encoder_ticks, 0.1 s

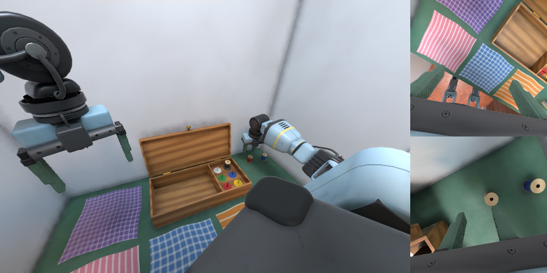R joints 33 66 -3 74 59 -86 21, 430 -676 109, 16 -11 -98, -57 -83 0, 44. L joints 137 6 -95 82 -60 93 -105, 431 -29 406, 0 0 -100, 0 -100 0, 110. Torso joints 476. Base. Head -42 33. Camera 131 -60 617, 62 -56 -55, -67 -74 0
2427,2796,2011,2888,2724,1072,2285,44,3606,2122,972,2979,1360,3109,854,110,476,0,0,2048,1569,2424

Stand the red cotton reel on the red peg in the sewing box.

2437,2778,2000,2816,2704,1115,2252,44,3606,2122,972,2980,1360,3110,854,110,476,0,0,2048,1570,2425
